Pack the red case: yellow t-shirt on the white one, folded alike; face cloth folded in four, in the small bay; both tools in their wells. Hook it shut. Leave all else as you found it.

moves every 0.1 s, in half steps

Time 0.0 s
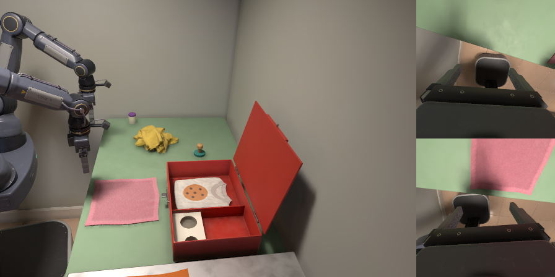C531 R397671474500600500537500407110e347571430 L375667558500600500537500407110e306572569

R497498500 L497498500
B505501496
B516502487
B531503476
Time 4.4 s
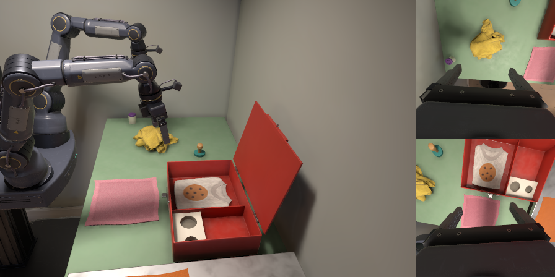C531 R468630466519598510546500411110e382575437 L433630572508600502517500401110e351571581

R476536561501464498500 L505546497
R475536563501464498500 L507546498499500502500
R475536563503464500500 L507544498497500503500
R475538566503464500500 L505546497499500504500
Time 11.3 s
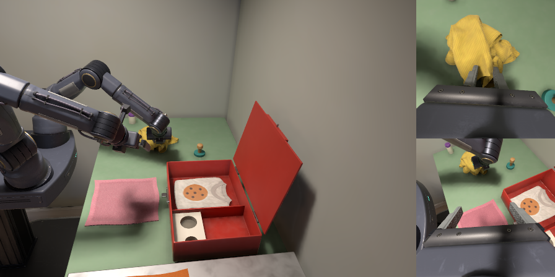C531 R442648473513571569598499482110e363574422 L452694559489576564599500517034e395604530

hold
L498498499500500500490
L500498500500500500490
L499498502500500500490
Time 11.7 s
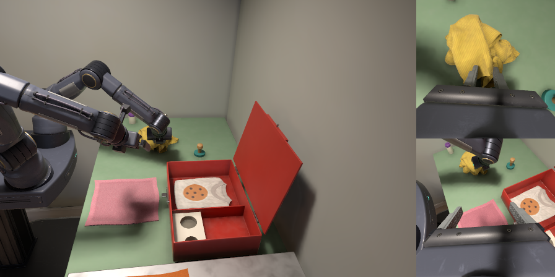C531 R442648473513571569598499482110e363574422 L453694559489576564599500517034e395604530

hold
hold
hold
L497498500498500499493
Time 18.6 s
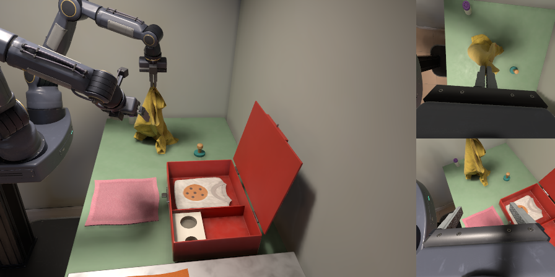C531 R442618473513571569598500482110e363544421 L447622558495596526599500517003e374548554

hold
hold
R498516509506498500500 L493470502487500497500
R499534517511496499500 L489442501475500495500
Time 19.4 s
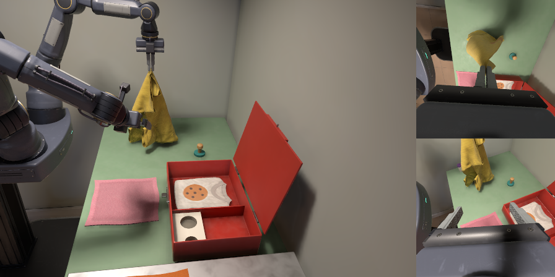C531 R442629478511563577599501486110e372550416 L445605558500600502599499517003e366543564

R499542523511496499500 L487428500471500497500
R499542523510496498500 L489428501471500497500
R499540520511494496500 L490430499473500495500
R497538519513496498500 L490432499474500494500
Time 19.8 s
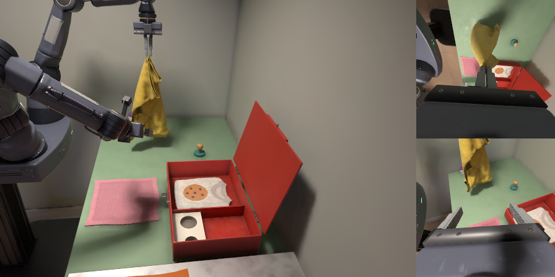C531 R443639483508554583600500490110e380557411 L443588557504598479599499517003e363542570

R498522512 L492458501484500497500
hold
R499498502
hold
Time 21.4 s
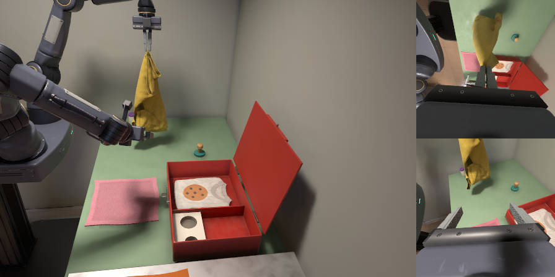C531 R443641484508553584600500490110e383560409 L442585557505597474599500517003e362542571

hold
hold
hold
hold
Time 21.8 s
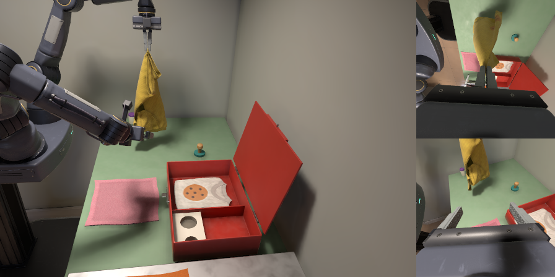C531 R443641484508553584600500490110e383560409 L442585557505597474599500517003e362542571

hold
hold
hold
hold
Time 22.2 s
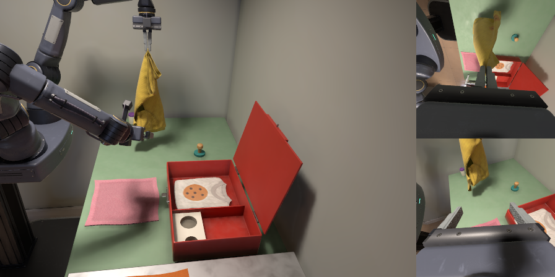C531 R443641484508553584600500490110e383560409 L442585557505597474599500517003e362542571

hold
hold
hold
hold
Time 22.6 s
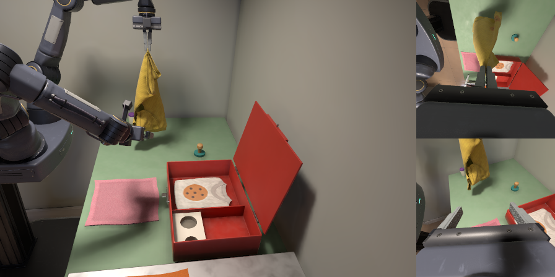C531 R443641484508553584600500490110e383560409 L442585557505597474599500517003e362542571

hold
hold
hold
hold
hold
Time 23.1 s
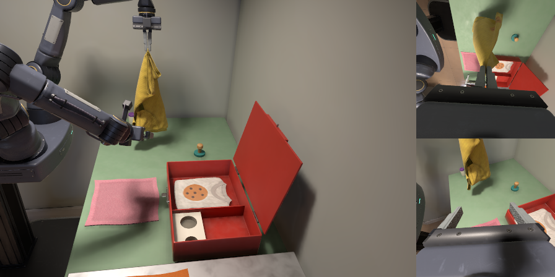C531 R443641484508553584600500490110e383560409 L442585557505597474599500517003e362542571

R500482531503494500490
R503466561504488501480
R506460576506488500500
R506460576506490500470
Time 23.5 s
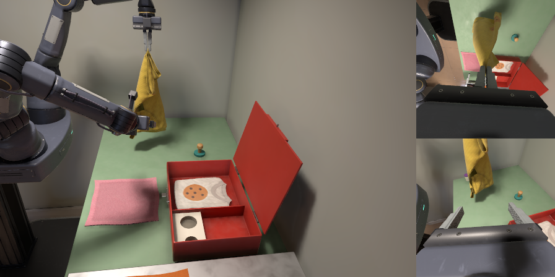C531 R444635496502550587600501497098e387560412 L442585557505597474599500517003e362542571

R504458575506488500500
R506458573506488500480
R507460572506488500500
R506460573506488500490
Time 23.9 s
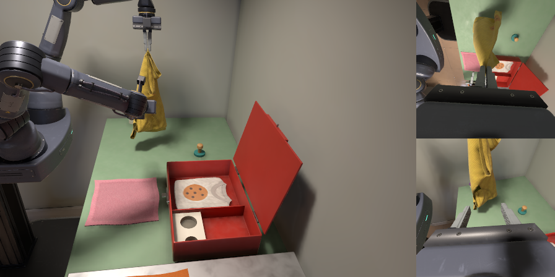C531 R446627512494547588600501507064e393561418 L442585557505597475599500517003e362542571

R504458572506490500500
R504458572506490500490
R506460570506488500500
R505462568506490500500
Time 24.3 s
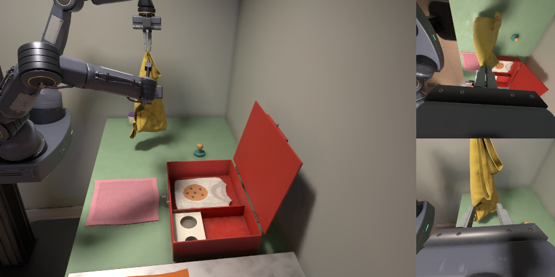C531 R447619526487544589599500514050e400563426 L442585557505597474599500517003e362542571

R503476542503494500500
R498490514
hold
hold
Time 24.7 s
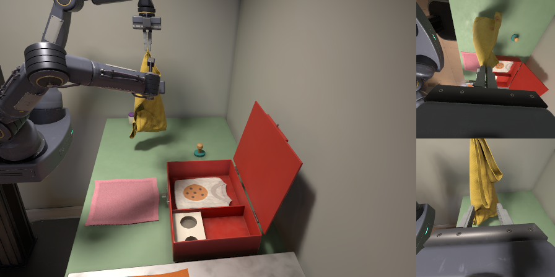C531 R448616531484543589599500517050e403564429 L442585557505597474599500517003e362542571

hold
hold
hold
hold
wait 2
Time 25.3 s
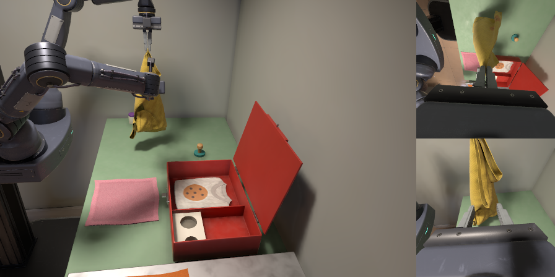C531 R448616531484542589599500517050e403564429 L442585557505597474599500517003e362542571

hold
hold
hold
R494508519
R493518536
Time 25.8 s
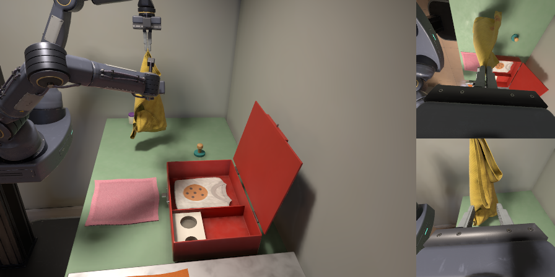C531 R448617533484542589599500517050e404564429 L442585557505597474599500517003e362542571

R492522546
R492520543
R492522543
R492520540
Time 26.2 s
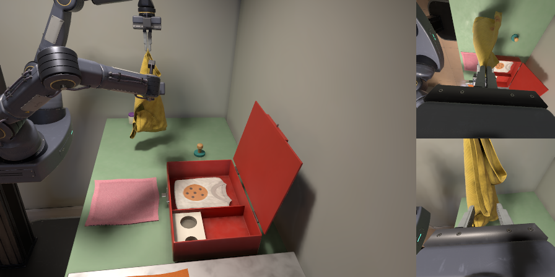C531 R446622542484542589598500517050e408567434 L442585557505597474599500517003e362542571

R495512525
hold
hold
R498498499500500500490
hold
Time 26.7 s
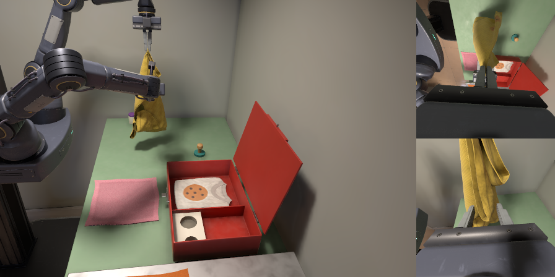C531 R446624546484542589598500517050e410569436 L442585557505597474599500517003e362542571

hold
hold
hold
hold
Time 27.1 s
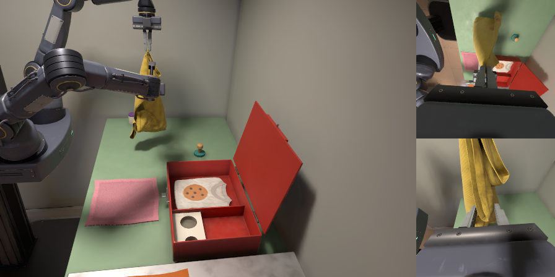C531 R446624546484542589598500517040e410569436 L442585558505597474599500517003e362542571

R497498500500500500490
hold
R498498499501500498490
hold
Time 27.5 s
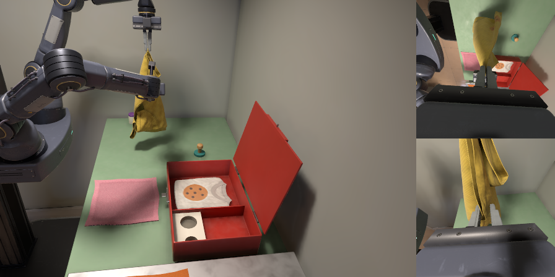C531 R446623546484542589598500517020e410569436 L442585558505597474599500517003e362542571

hold
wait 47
R497498500500500500490
hold
hold
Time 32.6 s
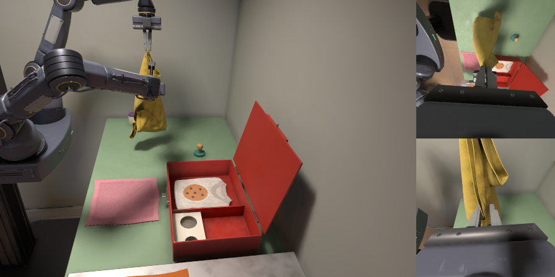C531 R446623546484542589598500517011e410569436 L442585558505597474599500517003e362542571

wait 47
R497498500500500500495
R497498500500500500495
R497498500500500500495
hold
R498500499
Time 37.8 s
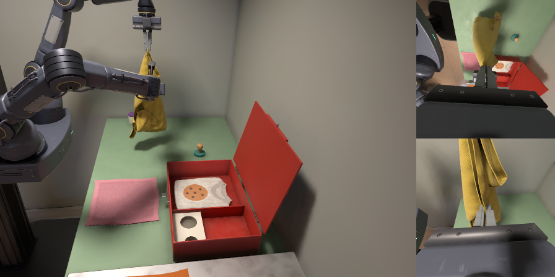C531 R446623546484542589598500517003e410569436 L442585558505597474599500517003e362542571

hold
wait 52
R497498497
hold
hold
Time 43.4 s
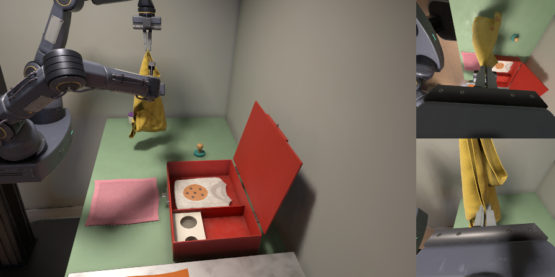C531 R446623545484542589599500517003e410569436 L442585557505597474599500517003e362542571

R497498500
hold
R497494497498500499500 L496498499498500499500
R500472482493502496500 L496500502494498498500
R503450466487502494500 L493502505491494498500
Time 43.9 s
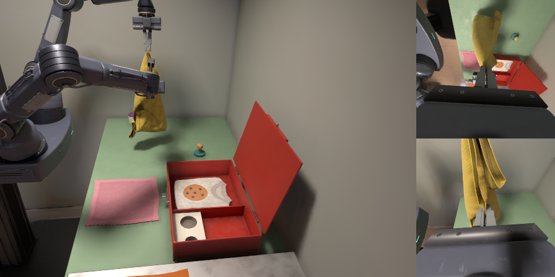C531 R446621544485544588599499517003e408566436 L442585558506596473598499517003e361542572

R504440459484502494500 L492502506488494498500
R504438459484502494500 L494500508488494498500
R504440459484504494500 L494502508488494498500
R505438457484502494500 L495502506488494498500
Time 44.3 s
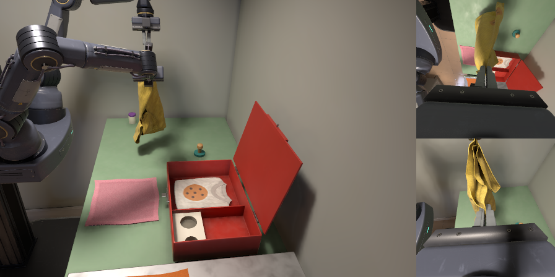C531 R447608535490555583599497515003e397556435 L441586559508593465598500522003e359542575

R504438459484502494500 L492502506488494498500
R505438460482502493500 L493502505490494497500
R502438470487502491500 L488502498488492495500
R501436483492502491500 L485500490488490495500
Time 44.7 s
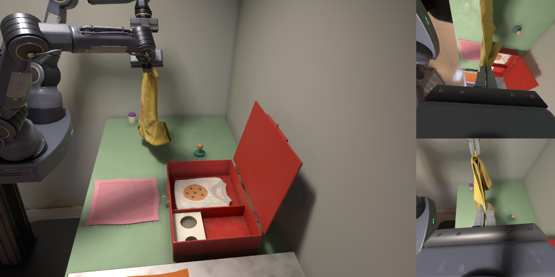C531 R449593526495565576599493513003e389550436 L440587560513589457596499528003e355541577

R499436489492502491500 L485502487490488497500
R499436489493502489500 L486502485490488497500
R500436487493500489500 L486502485490488497500
R500434487493500489500 L486500485488488495500
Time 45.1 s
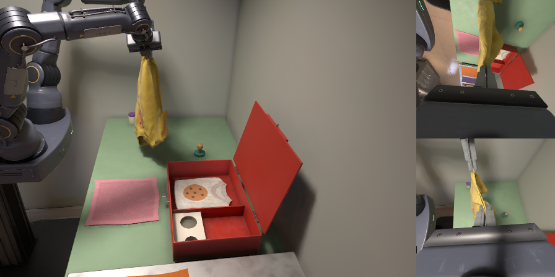C531 R449581524500569572598487513003e385547437 L437587557518586452594500535003e348539579

R499436489495502490500 L485500487488488495500
R501440490495502490500 L486502488490490497500
R501462493 L491502492496494499500
hold
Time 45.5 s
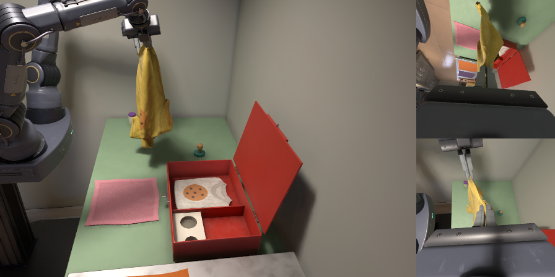C531 R450570522505572570597481513003e383545439 L435587554524581447591500542003e342539580

R500498497500500500500
hold
L496500502500500500520
hold
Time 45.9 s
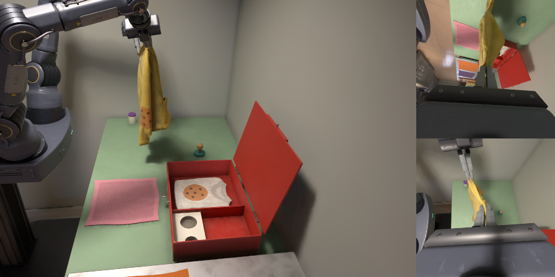C531 R450570522505572569597481513003e383545439 L435587554524581447591500542003e342539580

R497498497
hold
L497500500
hold
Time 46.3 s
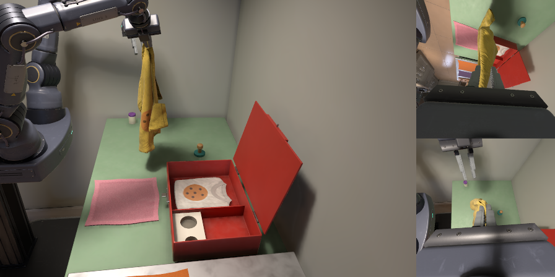C531 R450570522505572570597481513003e383545439 L435588554524581447591500542023e342539580

L497498500500500500524
hold
hold
hold
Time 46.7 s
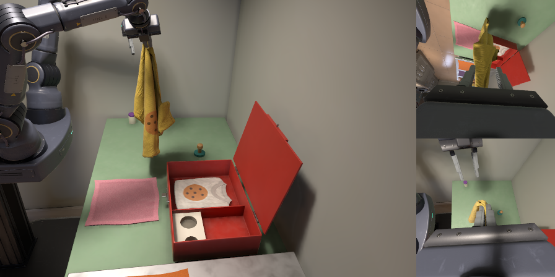C531 R450570522505572570597481513003e383545439 L435588555524581447591500542047e342539580

L498500499501500498523
hold
hold
hold
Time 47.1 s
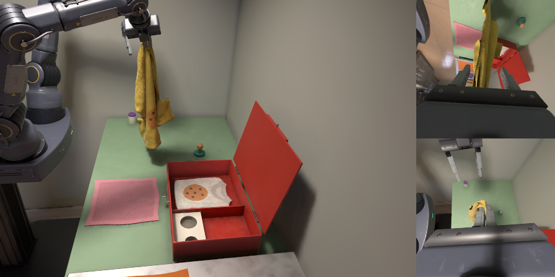C531 R450570522505572570597481513003e383545439 L435588554525581447591500542070e342539580

hold
R498492496500500497500 L489504509494498498500
R499482492501500496500 L477514527487492494500
R498476490501500496500 L469520539482488490500
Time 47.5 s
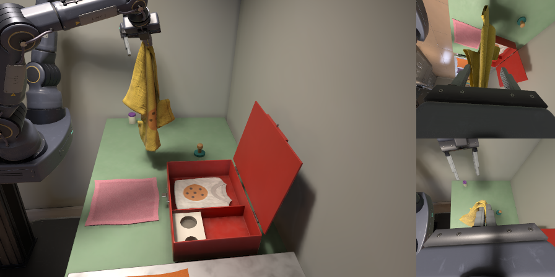C531 R450568521506571570597479513003e383545439 L432590558529577443589500546070e339538582

R498474490502500494500 L465522541481488489500
R499476489 L471536531478490489500
R499478489501500496500 L480558514479492487500
R501480490501500496500 L487570502482492487500
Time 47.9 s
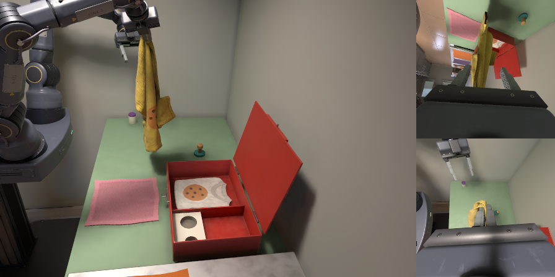C531 R450564519508571570596477513003e382545438 L428598564539566436586500551070e331539585

R499478492502500494500 L487576500481492489500
R499478492504500495500 L486574501481492489500
R499480492503500497500 L486574501482492487500
R498486493501500496500 L489554501487494491500
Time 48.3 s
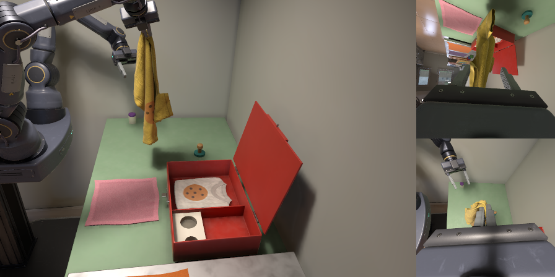C531 R451559517510569572596473512003e381544438 L425614564548552430583500556070e335539586

R497492497 L494524500
hold
hold
R498498499
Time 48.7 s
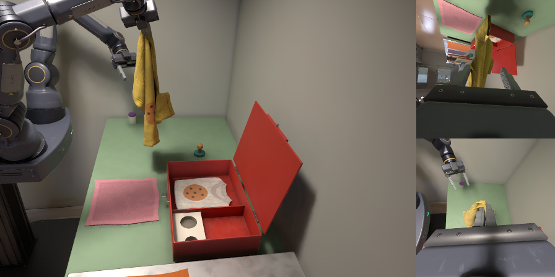C531 R450559517511569572595472512003e380544437 L425618564550550429582500558070e337540586

hold
hold
L497500497
hold
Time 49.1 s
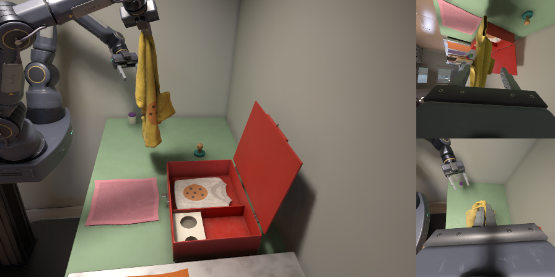C531 R451559517511569572595472512003e380544437 L425618564550550429582500557070e337540586

L497498497
hold
hold
hold
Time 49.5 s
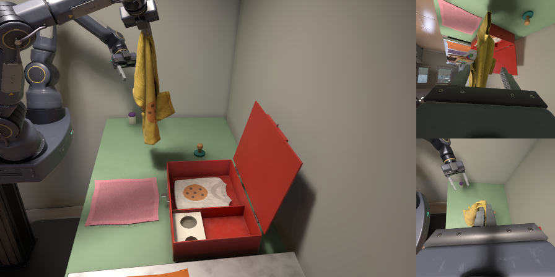C531 R451559517511569572595472512003e380544437 L425618564550550429582500557070e337540586

hold
hold
hold
hold
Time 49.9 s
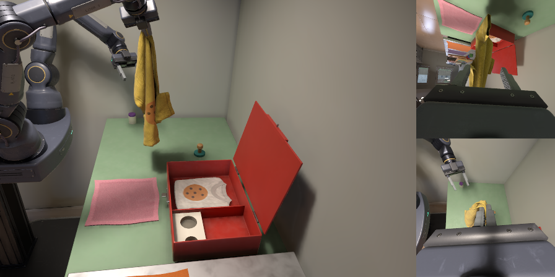C531 R451559517511569572595472512003e380544437 L425618564550550429582500557070e337540586

hold
hold
hold
hold
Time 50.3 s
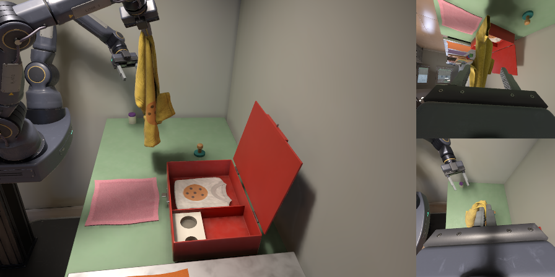C531 R451559517511569572595472512003e380544437 L425618564550550429582500557070e337540586

hold
hold
hold
hold
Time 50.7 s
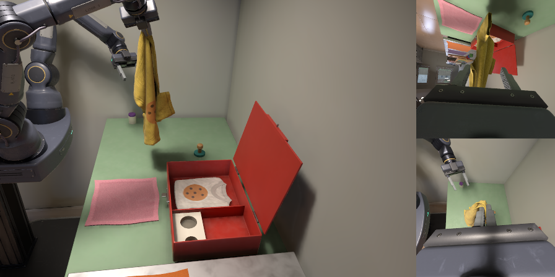C531 R451559517511569572595472512003e380544437 L425618564550550429582500557070e337540586

hold
hold
hold
hold
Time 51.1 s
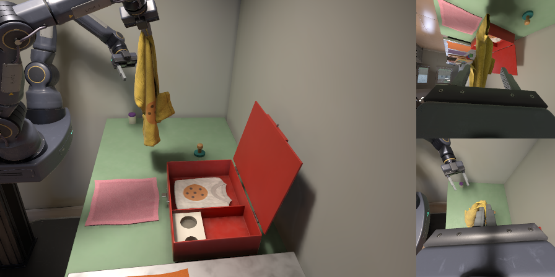C531 R451559517511569572595472512003e380544437 L425618564550550429582500557070e337540586

hold
hold
hold
hold
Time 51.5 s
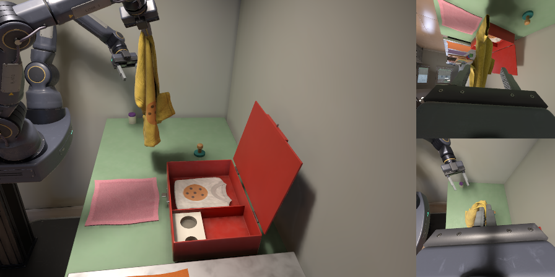C531 R451559517511569572595472512003e380544437 L425618564550550429582500557070e337540586

hold
hold
hold
hold
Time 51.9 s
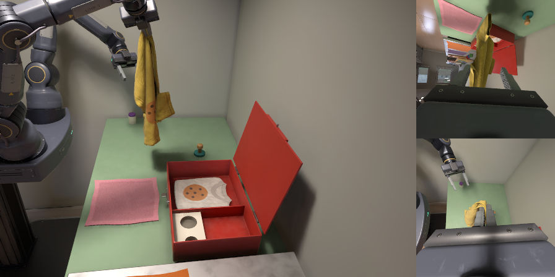C531 R451559517511569572595472512003e380544437 L425618564550550429582500557070e337540586

hold
hold
hold
hold
